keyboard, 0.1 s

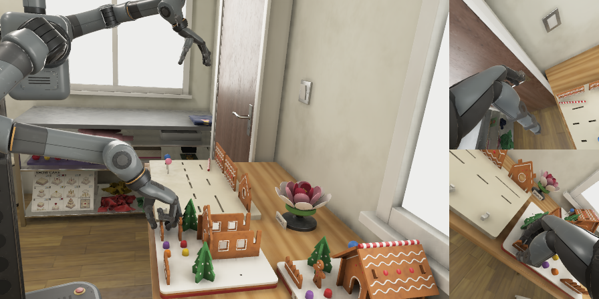R -134 474 849, 0 100 -1, 96 0 27, 19, tips 17 29 124, 25 65 124, 6 65 125, -13 40 64. L -115 84 1462, 0 100 0, -89 0 -47, 96, tips 17 13 122, 29 -106 123, 6 -107 125, -18 -107 121. Base. Camera 513, 2 29 96, 100 -8 0

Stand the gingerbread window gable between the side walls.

R> r7
